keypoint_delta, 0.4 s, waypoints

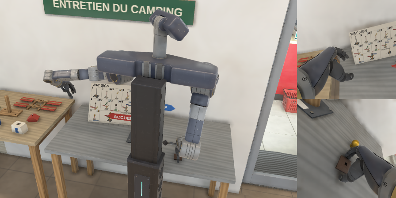R 229 1184 1402, 2 100 1, 11 -2 99, 68, tips 14 3 124, 23 88 125, 6 85 125, -10 40 66, -21 39 60. L -494 899 1685, 42 91 2, 4 0 -100, 56, tips 15 -12 125, 24 -82 125, 6 -83 125, -10 -40 66, -21 -40 59. Base. Camera 1938, 1 48 88, 100 -3 0

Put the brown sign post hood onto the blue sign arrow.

R500501500502500516499499486t500508500i500492500m500492500r500500500l500500500 L500500500500500496500500505t500500500i500499500m500500500r500500500l500500500 B500500500
